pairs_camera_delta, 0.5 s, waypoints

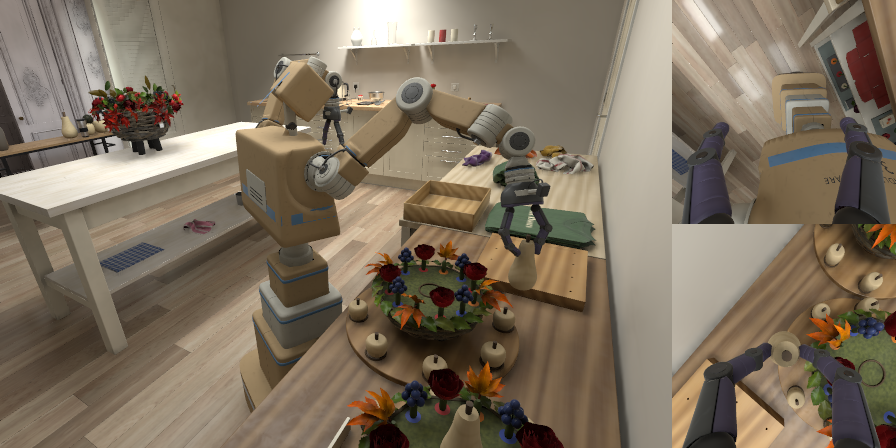R 425 55 841, 9 100 -2, -99 9 -7, 28, tips 0 -21 146, 0 23 146. L -11 -309 1477, 3 91 42, 49 35 -80, 126, tips 0 75 146, 0 -74 147. Base. Camera 648, -4 -91 -42

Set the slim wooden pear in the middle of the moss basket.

R: position x=-128 y=-49 z=-2 rotation rx=+1.1 ry=+21.5 rz=+10.8 grip=-15 thumb thumb_x=+0 thumb_y=+10 thumb_z=-3 index index_x=+0 index_y=-16 index_z=-5 | L: position x=+0 y=+0 z=+0 | base forward=+0 left=+0 turn_left=+0.0
